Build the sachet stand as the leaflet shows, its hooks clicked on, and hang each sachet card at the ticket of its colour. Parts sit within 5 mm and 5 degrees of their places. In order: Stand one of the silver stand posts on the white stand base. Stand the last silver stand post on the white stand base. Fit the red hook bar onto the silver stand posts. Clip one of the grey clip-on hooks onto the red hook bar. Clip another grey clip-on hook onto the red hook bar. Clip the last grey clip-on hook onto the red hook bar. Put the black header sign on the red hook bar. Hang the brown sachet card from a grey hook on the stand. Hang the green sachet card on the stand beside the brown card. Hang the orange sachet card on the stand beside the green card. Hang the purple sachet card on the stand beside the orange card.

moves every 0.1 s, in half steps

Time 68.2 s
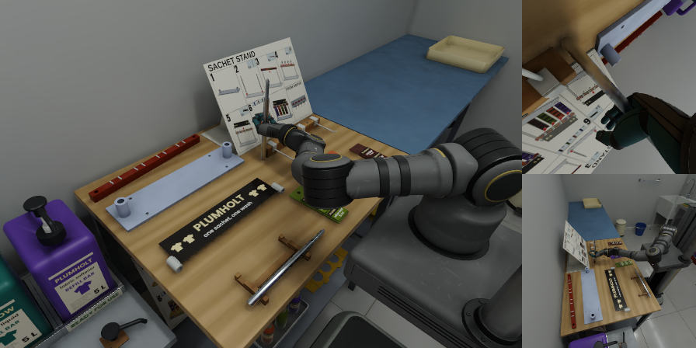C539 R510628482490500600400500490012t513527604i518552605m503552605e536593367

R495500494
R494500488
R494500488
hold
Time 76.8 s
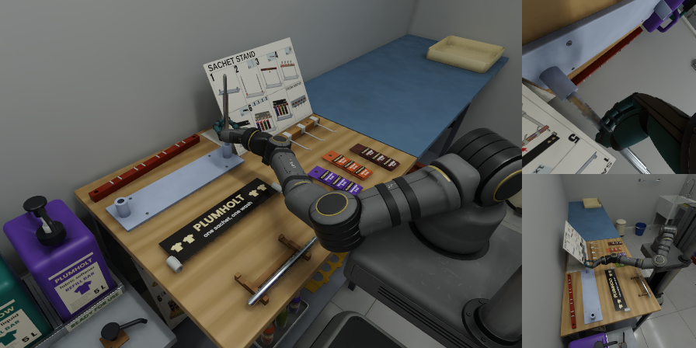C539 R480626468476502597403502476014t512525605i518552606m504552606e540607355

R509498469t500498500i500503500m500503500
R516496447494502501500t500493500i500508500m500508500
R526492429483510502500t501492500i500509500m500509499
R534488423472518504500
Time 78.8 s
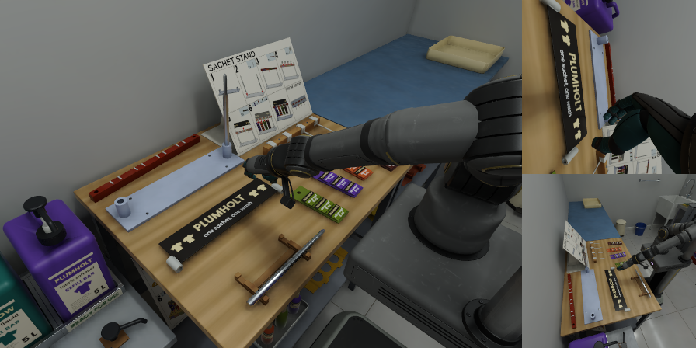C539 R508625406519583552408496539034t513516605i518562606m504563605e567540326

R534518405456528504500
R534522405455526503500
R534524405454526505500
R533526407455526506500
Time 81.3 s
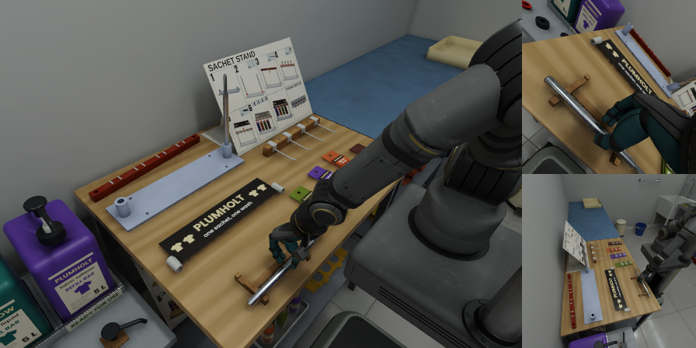C539 R522649363518597485428523565021t513523605i518555606m504557605e570530337

Rt500504500i500493500m500495500
Rt500504500i500498499m500495500
Rt500499500m500495500
Rt500499500m500495500
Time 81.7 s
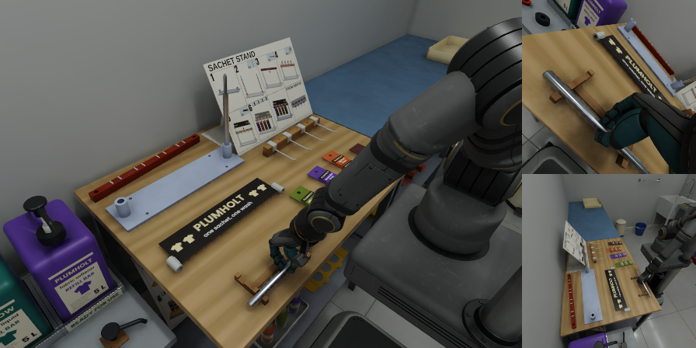C539 R522653363518597484428524565014t513525605i518551605m504551606e567532338

Rt500503500i500498500m499500500
Rt500509498i500496499m500500499
R502500501t501513496i499493498m500498498
Rt501513496i499492497m500496498
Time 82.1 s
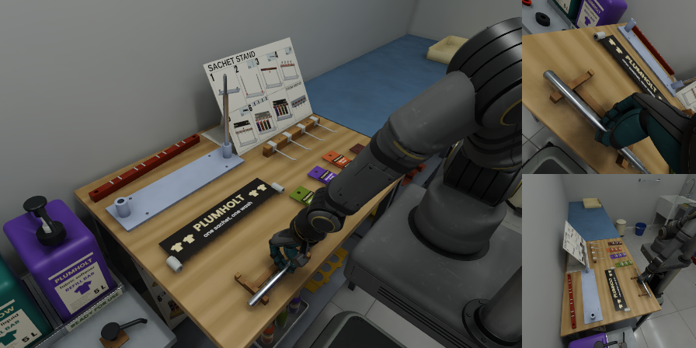C539 R522653363518597484428524565012t513526605i518550605m504551605e567532338

hold
Rt501511497
hold
R498488506500498500500
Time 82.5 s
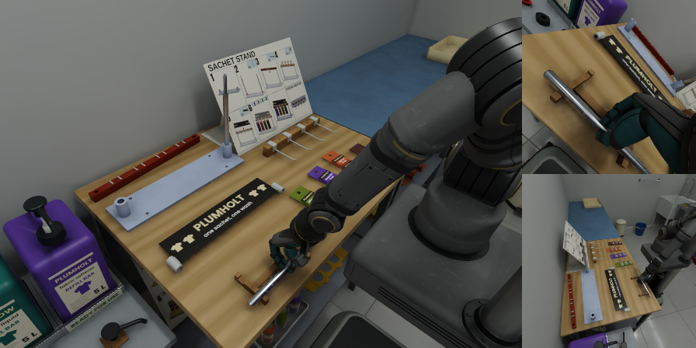C539 R522653363518597484428524565011t513527604i517550605m503551605e567532338

R492466507503496500500
R476448515510490503500
R456440524521482506500
R439440534528474509500
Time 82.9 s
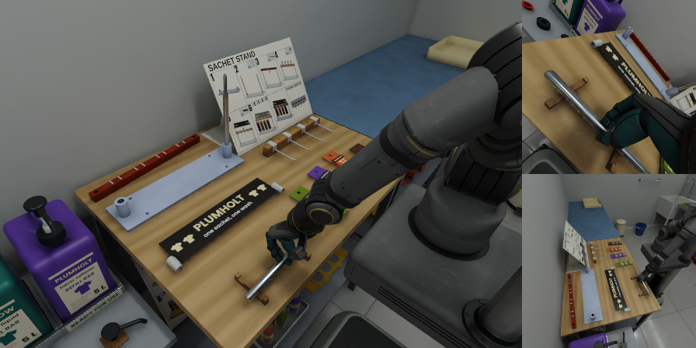C539 R520648365518598488426521563011t513527605i517550605m503551605e571530335

R427444540536470509500
R422444543537468511500
R422446543539466512500
R423446545539466512500
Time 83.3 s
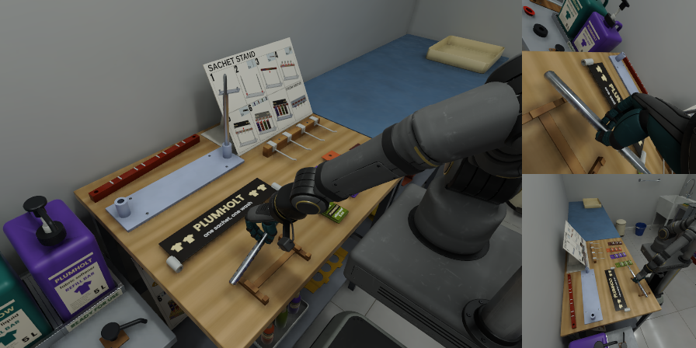C539 R508639371513599509415506553011t513527605i517550605m503551605e573534329

R422448546539466512500
R422450546539468512500
R421452548537468511500
R422454546537468511500
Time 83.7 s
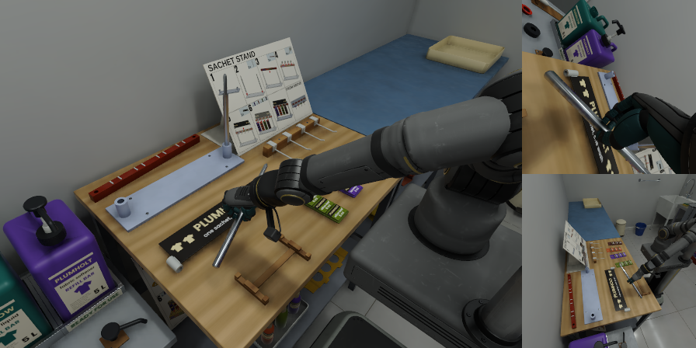C539 R494629380502594534406490533011t513527605i517550605m503551605e570538326

R421456548537466511500
R421456548539466512500
R420458549539466512500
R421460551539468512500
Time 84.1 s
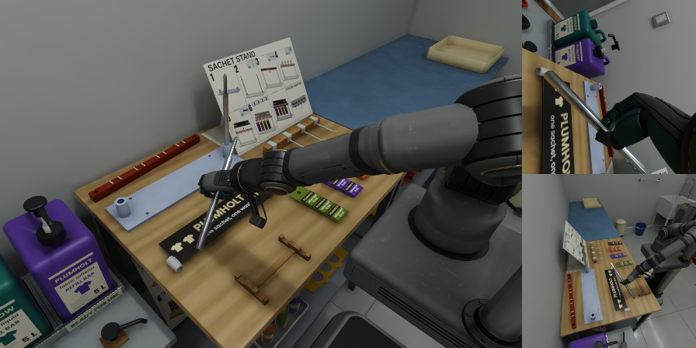C539 R480622388489585552403479512011t513526605i517550605m503551605e565541327

R420462552537468511500
R421462551537468511500
R420464549537466511500
R422466546537466511500e450542520
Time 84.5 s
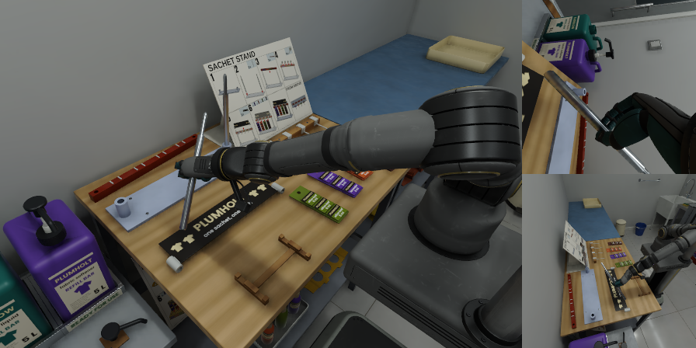C539 R467616396474571565404474490011t513526605i517550605m503551605e557546330

R423472542539466512500e450548520
R425474536537466511500e453554519
R427478530537466511500e454558520
R431480525536466512500e456562522
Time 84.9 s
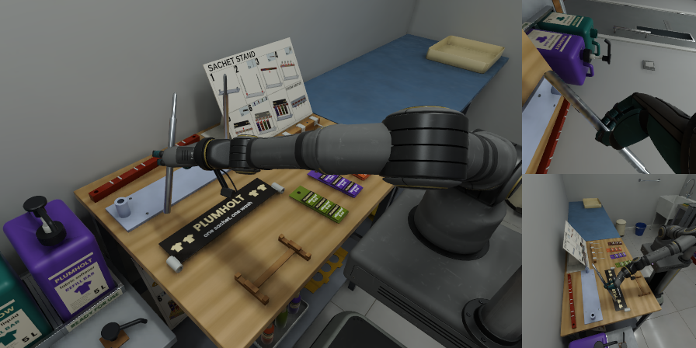C539 R454611402457555572410473467011t513526605i517550605m503551605e550553334

R433484519538466513500t500511497e459562524
R435488513538466513500e461566525
R435492506539468512500e465564526
R437494500537468511500e468564529
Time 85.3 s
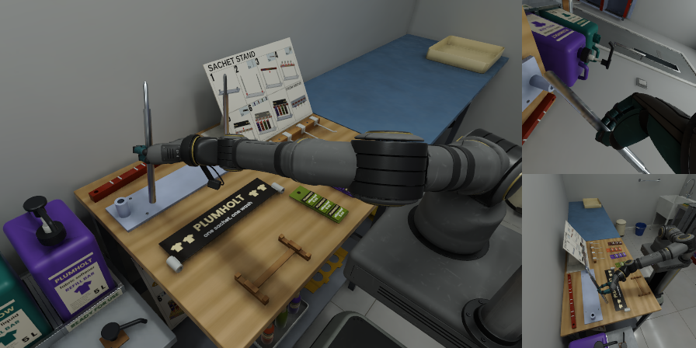C539 R442608405441536572419477445011t512526605i517550605m503551605e543563337

R439496494537468511500
R442500491537466511500
R443500489537466511500
R443500489537466511500
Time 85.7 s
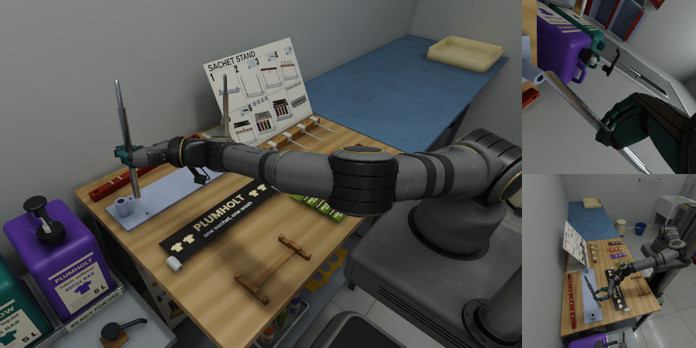C539 R432607403427518566432486428011t512526605i517550605m503551605e539573343

R444500488537466511500
R452508491533470510500
R463524492524478508500
R478528496515486507500
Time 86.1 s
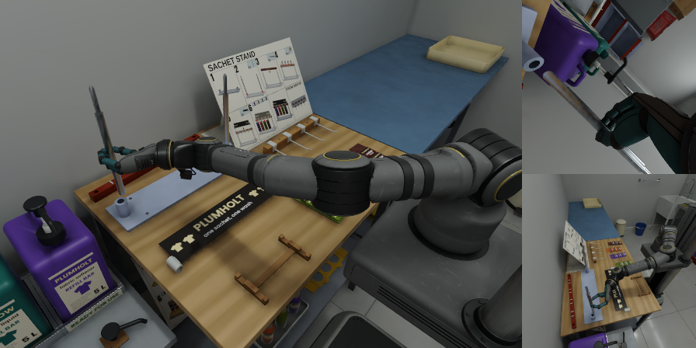C539 R423608401416503554446498416011t512526605i517550605m503551605e536582352

hold
hold
hold
R502500501
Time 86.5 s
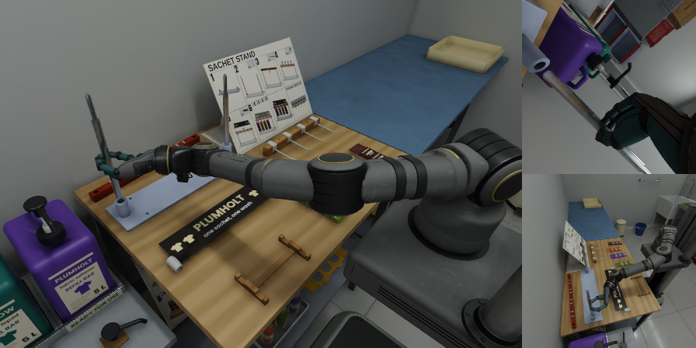C539 R421611400414500552448500414011t512526605i517550605m503551605e535584355

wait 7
R502496501
hold
hold
R499506502
R499516502
R499524502498500499500
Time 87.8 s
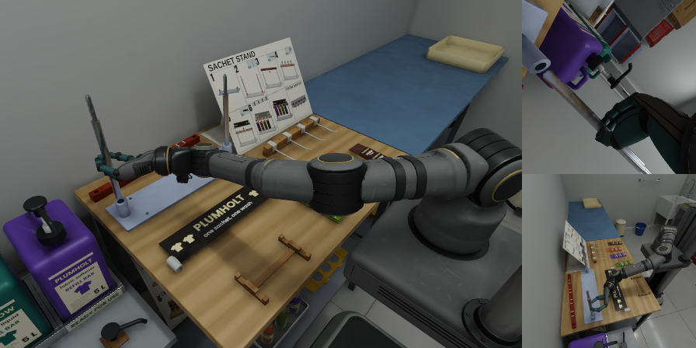C539 R421612400415500552448500415011t512526605i517550605m503551605e535585355

R502524501
R502516501
hold
hold
